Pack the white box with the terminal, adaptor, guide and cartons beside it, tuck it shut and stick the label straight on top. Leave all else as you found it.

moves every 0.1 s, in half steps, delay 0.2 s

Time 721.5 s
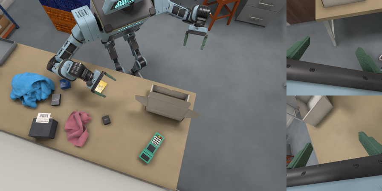C566 R451737367574564479445540426110e357746413 L585730438480569430419529551110e596748529

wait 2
L503498496498500500500
L503496492496498497500
L506494487493496495500
L509490483491496495500e502496502
L513486480489496492500e505490505
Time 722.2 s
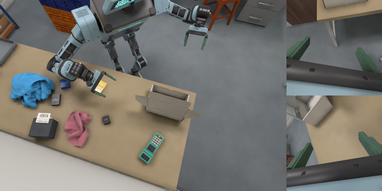C566 R451737367574564479445540426110e357746413 L586729436482567428419531550110e596748529

L516482476485494490500e504494503
L517480470481494489500e502498502
L519476468478494487500e502496502
L523470467476494484500e502496502
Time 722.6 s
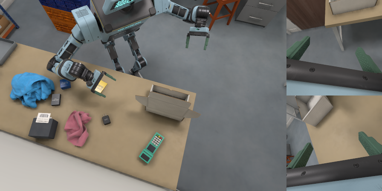C566 R451737367574564479445540426110e357746413 L589726431489561422419541543110e596747529

L523464467474494482500e502494500
L521460465473494478500e504492503
L519454466469494475500e504492503
L519448468468494473500e504494503
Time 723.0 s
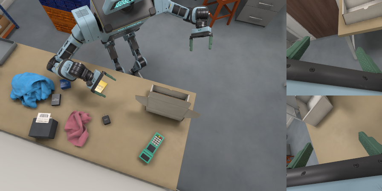C566 R451737367574564479445540426110e357746413 L594719424500547412424557531110e597746530

L515442470466496469500e504494503
L508438473464498467500e504492503
L503436478463500464500e503492505
L494432483461502460500e503492505
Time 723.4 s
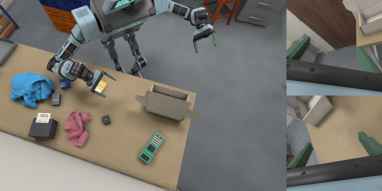C566 R451737367574564479445540426110e357746413 L597707417511522403439578511110e598744530

L483430489462504456500e504492503
L473430494462506454500e504490503
L462432500461506450500e504490503
L452436507460508444500e505488507
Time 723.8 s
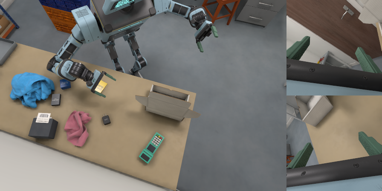C566 R451737367574564479445540426110e357746413 L595692413511491401467594488110e599742531

L441442514461510438500e505488505
L433450518462508430500e506488503
L426460525461506424500
L421472531460504417500
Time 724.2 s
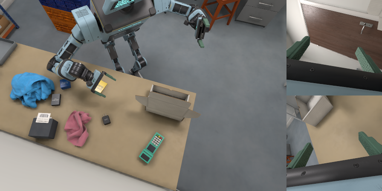C566 R451737367574564479445540426110e357746413 L584678415494461408509591460110e600739531

L416486534457502407500
L416502534454498398500
L420518533449494393500
L429534532445492391500e505490495
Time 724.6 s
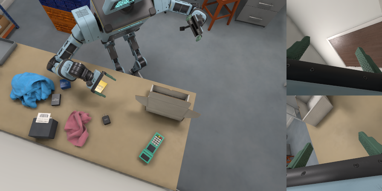C566 R451737367574564479445540426110e357746413 L566673422461450423559551437110e601736532

L439548528445492391500
L453558519447494393500
L465568515447496395500
L480574509448500397500
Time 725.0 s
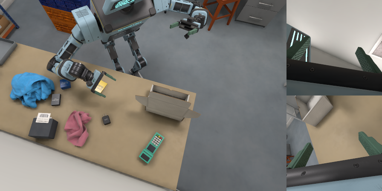C566 R451737367574564479445540426110e357746412 L551681428429469436571465438110e603733532

L495576505452502402500
L510576501455504405500
L520574499461508409500
L533570497464510412500
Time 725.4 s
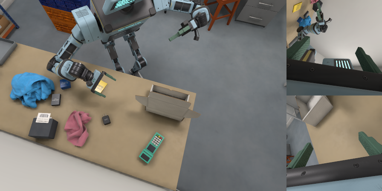C566 R451737367574564479445540426110e357746412 L548698429420506441519408465110e604729530

L543566494470510415500
L551558495475510422500
L557548496480512426500e503492492
L561542499486512431500e501494490
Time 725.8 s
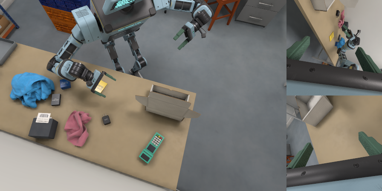C566 R451737367574564479445540426110e357746412 L555713429432542440454412490110e605726529

L563536499489512436500e503490496
L561530501493510440500e503490496
L560522503496508445500
L558516504499508451500
